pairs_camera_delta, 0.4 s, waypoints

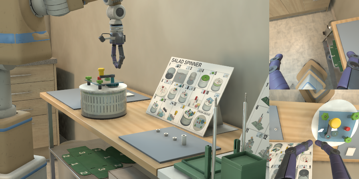R -76 -111 1764, 3 98 22, -49 -18 85, 5, tips 0 -12 145, 0 10 147. L -637 -163 2009, -15 78 60, 94 -8 34, 126, tips 0 95 133, 0 -94 134. Base. Camera 500, -1 -98 -21

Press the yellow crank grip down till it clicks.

R: position x=-27 y=-14 z=+5 rotation rx=-0.9 ry=-30.3 rz=-6.2 grip=+1 thumb thumb_x=+0 thumb_y=+1 thumb_z=+1 index index_x=+0 index_y=+2 index_z=+0 | L: position x=+0 y=+0 z=+0 index index_x=+0 index_y=-1 index_z=-1 | base forward=+0 left=+0 turn_left=+0.0
